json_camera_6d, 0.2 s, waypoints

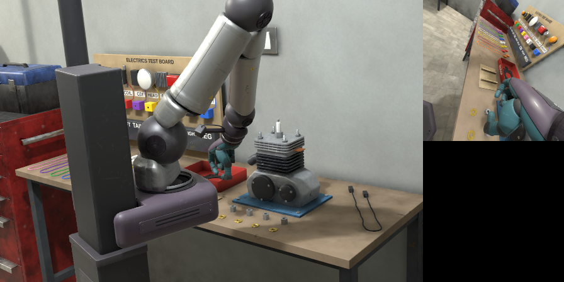R 26 104 1662, 7 96 27, -41 -22 89, 21, tips 17 22 106, 17 72 107, 6 43 74, -10 40 66, -21 39 60. Base. Camera 1451, -7 -96 -26
{"arm": {"position": [0.026, 0.104, 1.662], "rotation": [-0.909, 0.168, -0.382, -0.412, -0.216, 0.885], "gripper": 0.021, "thumb": [0.017, 0.022, 0.106], "index": [0.017, 0.072, 0.107], "middle": [0.006, 0.043, 0.074], "ring": [-0.010, 0.040, 0.066], "little": [-0.021, 0.039, 0.060]}, "base": [0.000, 0.000, 0.000]}

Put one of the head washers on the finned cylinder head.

{"arm": {"position": [0.030, 0.191, 1.683], "rotation": [-0.908, 0.173, -0.382, -0.413, -0.210, 0.886], "gripper": 0.020, "thumb": [0.017, 0.022, 0.106], "index": [0.017, 0.072, 0.107], "middle": [0.006, 0.043, 0.075], "ring": [-0.010, 0.040, 0.066], "little": [-0.021, 0.039, 0.060]}, "base": [0.000, 0.001, 0.000]}
